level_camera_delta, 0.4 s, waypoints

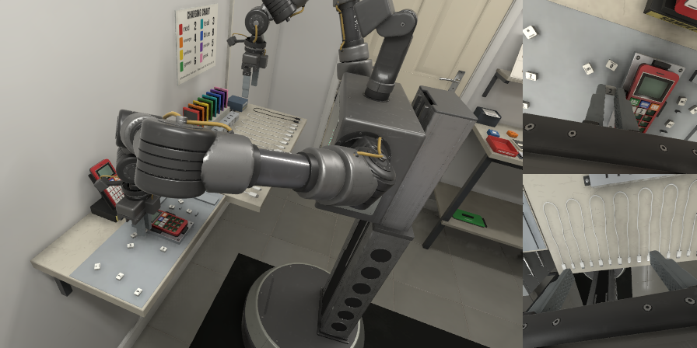R 11 368 991, 0 100 0, 23 0 97, 110. L -223 603 532, 0 100 0, 28 0 96, 14. Base. Camera 645, 8 59 80, 99 -14 0

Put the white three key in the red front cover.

R500500500 L541491555500505500497 B500500500
